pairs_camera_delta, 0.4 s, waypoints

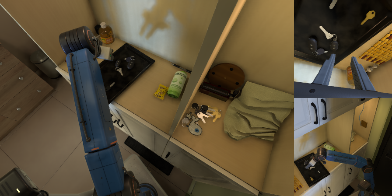R -206 -210 715, 3 -13 99, -98 -19 0, 42. Camera 636, -5 -46 -88

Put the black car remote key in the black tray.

position x=-1 y=+1 z=-2 rotation rx=+0.0 ry=-0.1 rz=+0.0
